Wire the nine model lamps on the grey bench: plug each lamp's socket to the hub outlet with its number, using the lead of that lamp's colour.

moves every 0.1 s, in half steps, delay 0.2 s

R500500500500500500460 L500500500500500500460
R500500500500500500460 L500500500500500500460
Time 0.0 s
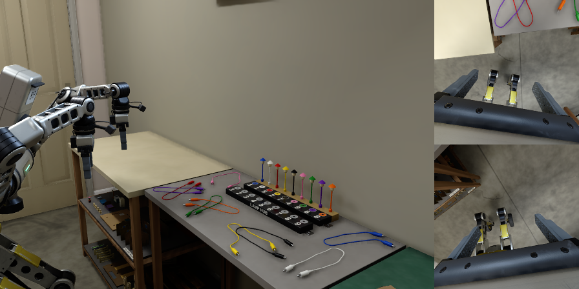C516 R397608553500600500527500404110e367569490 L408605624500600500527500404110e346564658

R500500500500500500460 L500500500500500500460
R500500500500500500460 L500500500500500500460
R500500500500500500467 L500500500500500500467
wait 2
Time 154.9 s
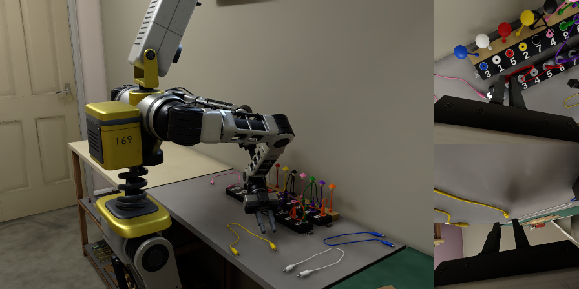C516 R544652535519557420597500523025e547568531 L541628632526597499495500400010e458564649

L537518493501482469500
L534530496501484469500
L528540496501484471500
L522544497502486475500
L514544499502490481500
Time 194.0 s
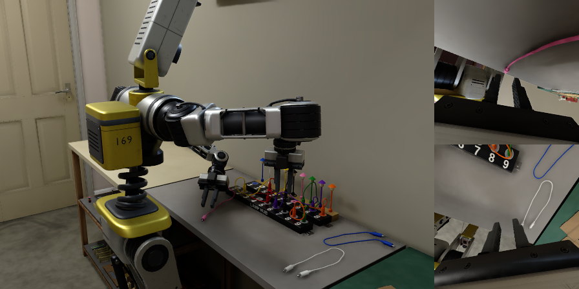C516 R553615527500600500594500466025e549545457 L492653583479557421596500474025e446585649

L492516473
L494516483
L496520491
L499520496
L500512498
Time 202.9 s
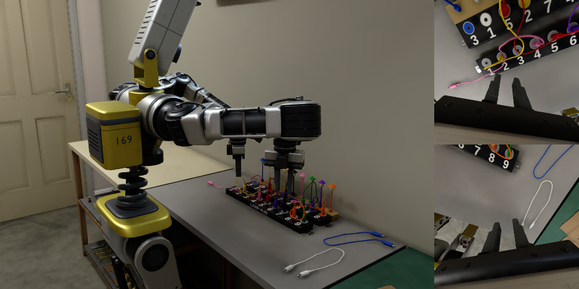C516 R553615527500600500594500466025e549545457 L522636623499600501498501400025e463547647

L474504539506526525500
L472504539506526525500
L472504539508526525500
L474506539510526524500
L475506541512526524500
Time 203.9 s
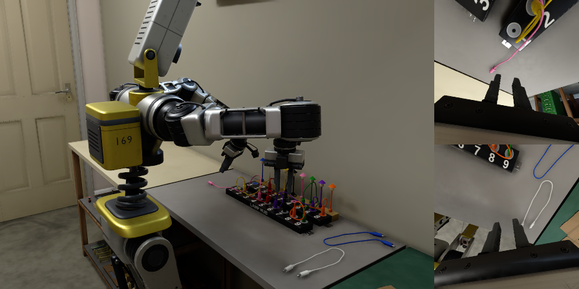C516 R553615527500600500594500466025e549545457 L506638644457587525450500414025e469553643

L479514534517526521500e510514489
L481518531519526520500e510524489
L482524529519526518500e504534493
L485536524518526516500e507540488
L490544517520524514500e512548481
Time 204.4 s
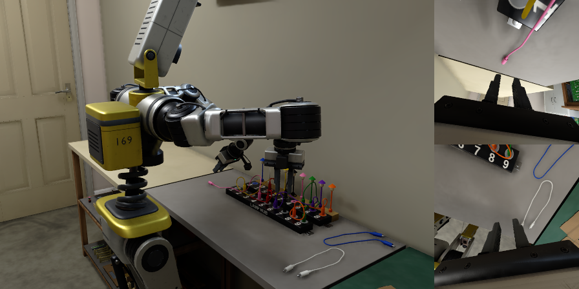C516 R553615527500600500594500466025e549545457 L500642653450571549430500429025e471559641

L496544507517520510500e511548479
L500536502510514508500e508540482
L500520500505506503500
L500506500
L500500500500500500500
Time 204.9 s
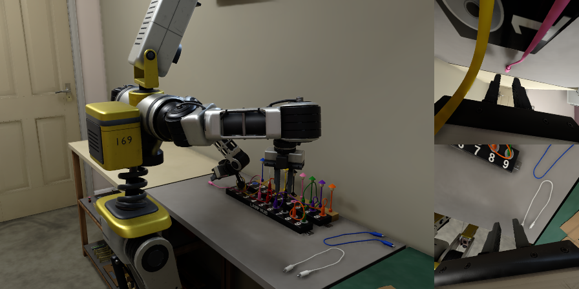C516 R553615527500600500594500466025e549545457 L498652656453558567418500443025e474571636

hold
L499502502
L488508517
L477514532e478512520
L477520532e474520519
L483522524e482520510
L491522514
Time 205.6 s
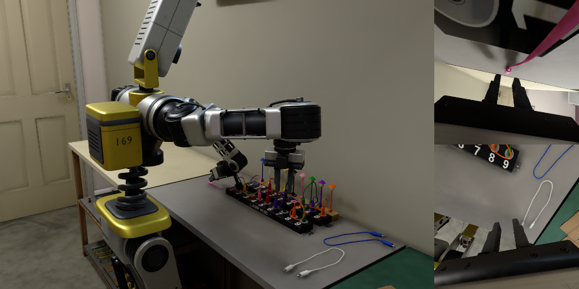C516 R553615527500600500594500466025e549545457 L495654660453557567418500443025e471572638

L497522507
L499514502
L500504500
hold
L500504500500500500475
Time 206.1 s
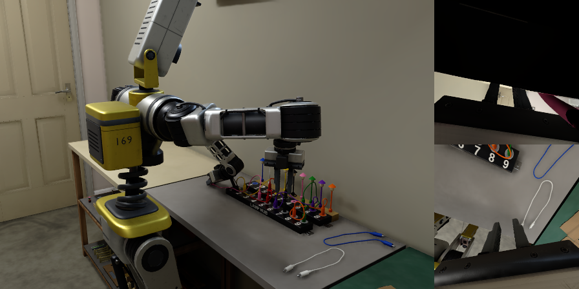C516 R553615527500600500594500466025e549545457 L493659663453557567418500443025e469577639

hold
hold
hold
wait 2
R504504491493504504500 L505488497498498499500
R508510480483508508500 L510470491495496497500
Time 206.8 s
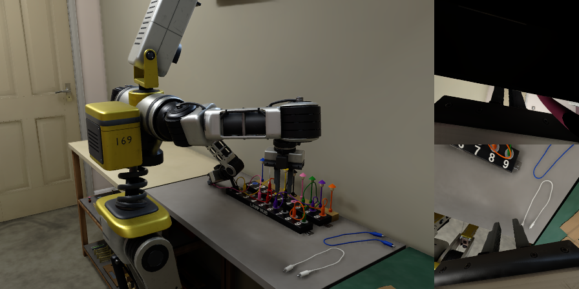C516 R553615527500600500594500466025e549545457 L493659663453557567418500443010e469577638

R510520471478514511500 L516454488495494495500
R510526465472516513500 L519446483493492496500
R512530464471516515500 L521442477490490494500
R512534464471516515500 L522442472488490493500
R510536465473516517500 L524444462485486489500
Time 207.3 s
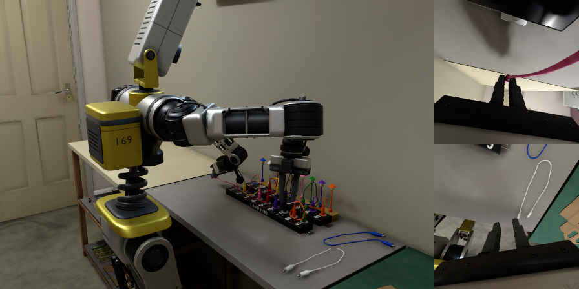C516 R555620520490598481590500456025e551546461 L497649660452562562421500439010e469571641

R511536467473518517500 L525446451484482485500e499462506
R511536467474518519500 L525452439482480484500e501468504
R511534467474516519500 L524460429479480482500e497480505
R511536467474516520500 L523470425479478480500e499486502
R511538469476516520500 L523478423480476478500
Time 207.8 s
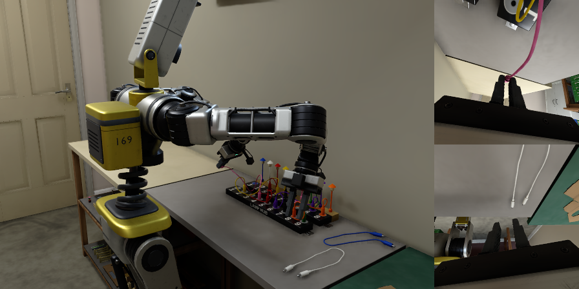C516 R559630511470586459581500441025e556549470 L504634647454577544431500427010e468561643

R510546471478516520500 L521486421482476475500
R506554474478516522500 L521494421482478475500
R504558483480514521500 L528494426482478475500
R504560491483512516500 L533496431484478475500
R501550498488508511500 L541496439486478475500e503500497
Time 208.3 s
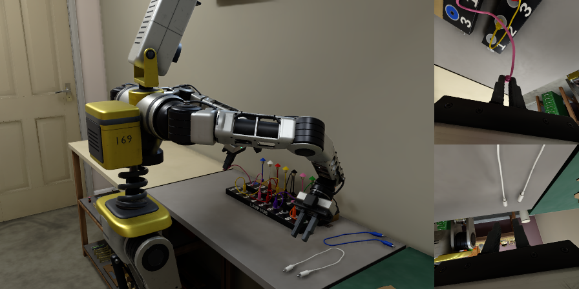C516 R561642503447567448571501429025e558560482 L511629625466592521449501414010e467559644

R500536500492506508500 L548496443485478473500
R500520500 L556494450487478472500
L562496457489478472500
L571498463491478471500
R502500500 L579500469491478471500
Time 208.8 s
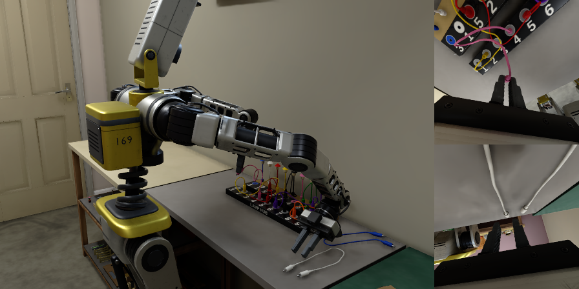C516 R561652502438557446566500425025e557574493 L525628610489599504468500405010e468561643

L585500476493478471500
L590500483495478470500e521506477
L593502484495478468500e523506474
L591506487497478468500e522510472
L586514490499478469500
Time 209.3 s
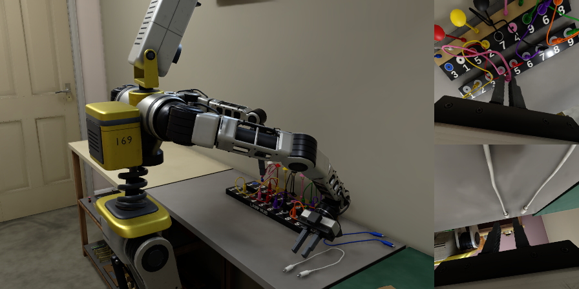C516 R561652502439557446566500425025e557573493 L548628604516599498489500401010e474564637

L580522491499478469500
L570530492501478471500
L556538495502480475500
L540544497503484479500
L525548500504488481500
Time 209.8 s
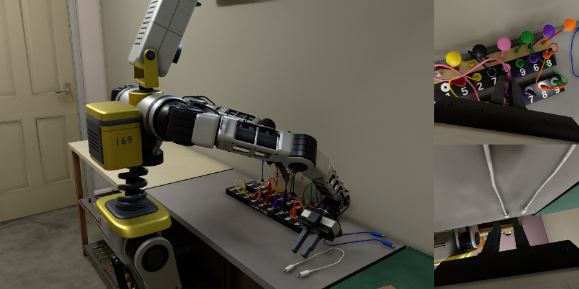C516 R561652502439557446566500425025e557573493 L570633601542591504511500401010e481569628

L513546501503490485500
L506544501502492489500
L504536501502494491500
L502528501503496493500
L500516500e501502496
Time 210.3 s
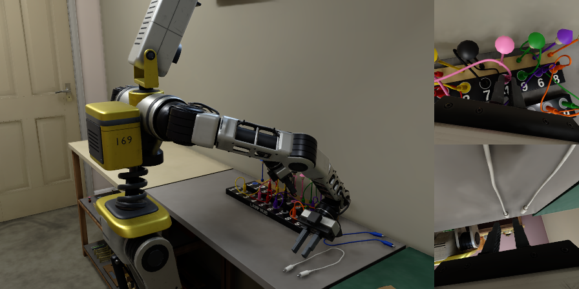C516 R561652502439557446566500425025e557573493 L575646601554583511521500402010e482578623

hold
hold
hold
L499488502
L501478504
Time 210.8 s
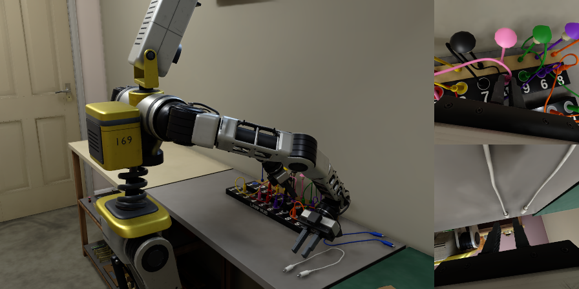C516 R561652502439557446566500425025e557573493 L575649601556582513522500402010e482579622

L501474504
L500476502
L500474502
L502476501500498500500
L509486496
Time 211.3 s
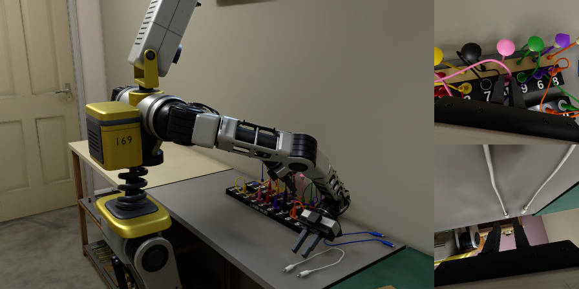C516 R561652502439557446566500425025e557573493 L575643602555582513522500402010e482577624

L518496490
L524500488
L522502489
L513512493
L503524497
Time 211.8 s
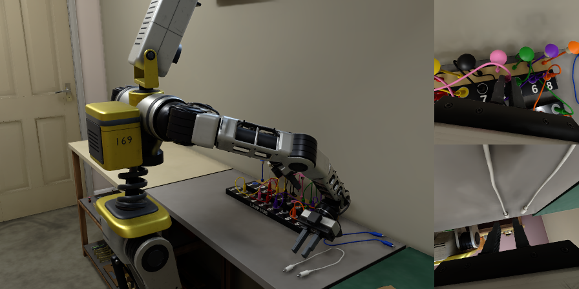C516 R561652502439557446566500425025e557573493 L579640600555582513523500403010e484576621

L500530500
L500530502
L500530500
L498526500
L491516504
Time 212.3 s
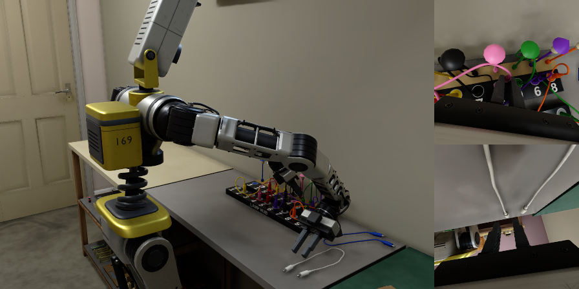C516 R561652502439557446566500425025e557573493 L580646600555582513523500403010e485579616

L481504508e493494522
L476498512
L478498513
L487500507
hold
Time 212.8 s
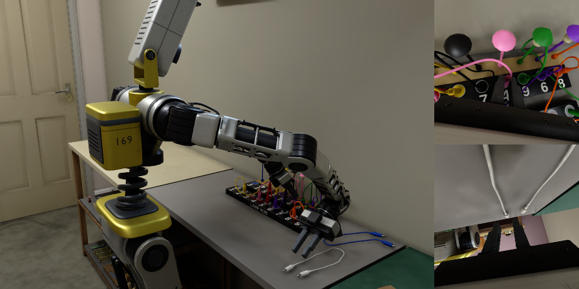C516 R561652502439557446566500425025e557573493 L576650601555582513523500403010e483580619

L500500500
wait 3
L500502498
L500506498
L500510500
L498512500
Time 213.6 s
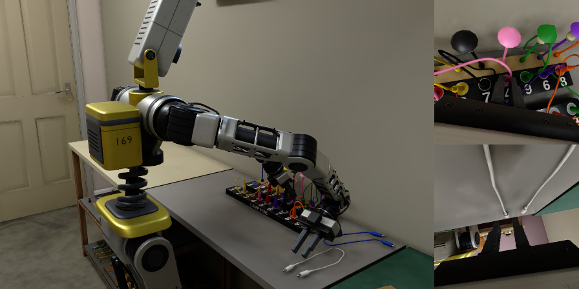C516 R561652502439557446566500425025e557573493 L575650602555582513523500403010e482580621

L498514500499500502500
L497518503
L495520503
L495522503501500504500
L493524504
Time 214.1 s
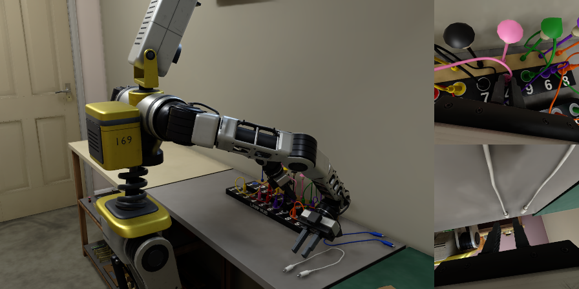C516 R561652502439558446566500425025e557573493 L575652602555582512523499403010e482581620

L493532504499500506500
L491538504498500509500
L491544504
L489550505498498511500
L489552505
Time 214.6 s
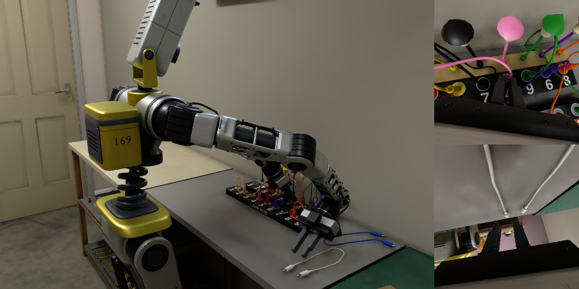C516 R561652502439558446566500425025e557573493 L575653602556582512522500402010e482582620

hold
hold
L493536504498498509500
L495522503499498506500
L499510502499498504500
L500500502499500502500
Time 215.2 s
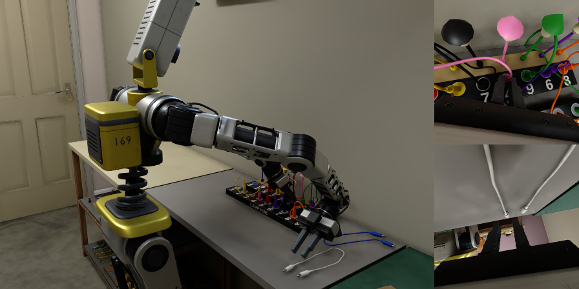C516 R561652502439558446566500425025e557574493 L575653602556582513522500403010e482582620

L500498502
L500496500500500500515
hold
hold
L500500502
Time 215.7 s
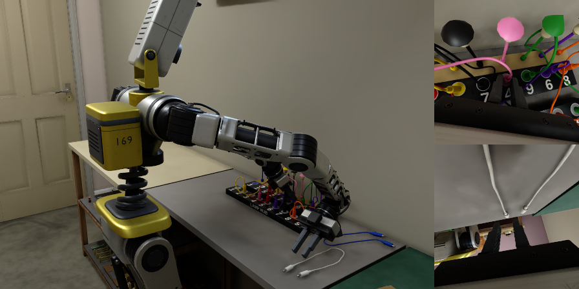C516 R561652502439557446566500425025e557573493 L575653602556582512522499403016e482582620

hold
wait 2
R487506489
R472512476500502500500e503492477
R469514472
R472514476
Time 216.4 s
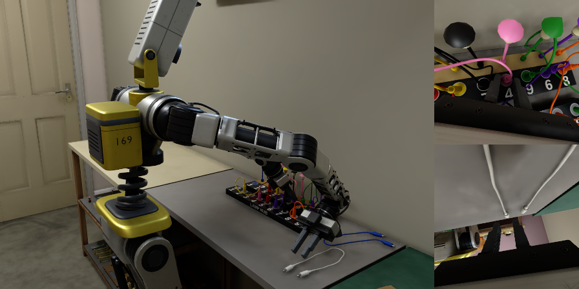C516 R560653501439557446566500425025e557573492 L575652602556582512522500403025e482582620

R479516482
R485518487
R492520492
R497520497
R500512500
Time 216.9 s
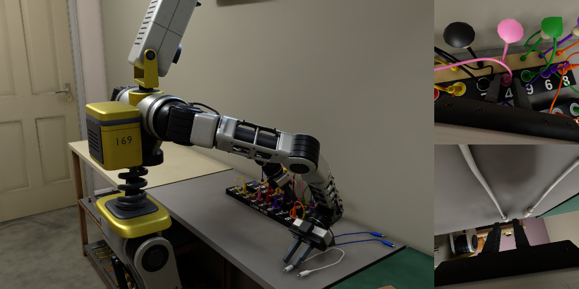C516 R554657495438558446566500425025e557573486 L575652602556582512522500403025e482582620

hold
R500502500500500500475
hold
hold
hold
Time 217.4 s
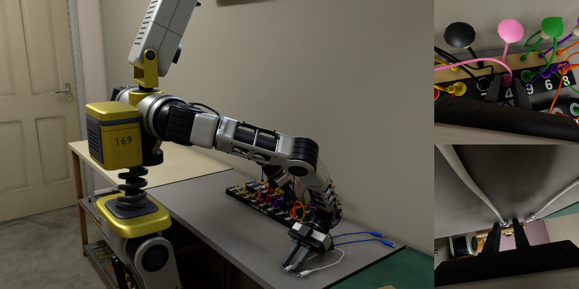C516 R553659495438557446566500425022e556575487 L575652602556582512522500403025e482582620

hold
hold
R498490509501500498500 L494484499500500502500e502484510
R497476521505498495500e502486481 L487466497499500506500
R495462532506496492500 L479450499500502508500
